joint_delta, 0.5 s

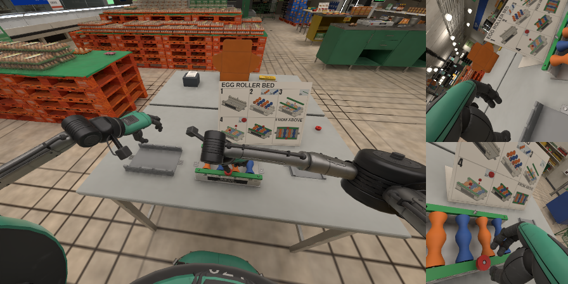R joints 70 19 -86 111 35 -114 118, 412 -8 110, 0 0 -100, 80 -59 0, 23, tips 9 28 123, 25 68 125, 5 65 125, -10 43 56, -22 42 51. L joints -15 68 12 128 50 -40 3, 476 299 173, 41 7 -91, -80 51 -32, 49, tips 15 -15 124, 24 -78 125, 6 -79 125, -10 -41 66, -21 -39 60. Torso joints 303. Base. Camera 112 12 540, 69 10 -72, 13 -99 -1

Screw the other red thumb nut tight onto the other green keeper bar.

R544749509638525643341522t506488501i499509500m501512500r500498508l500498506 L499500501499501501499501t500500500i500501500m500500500r500500500l500500499 B500500500
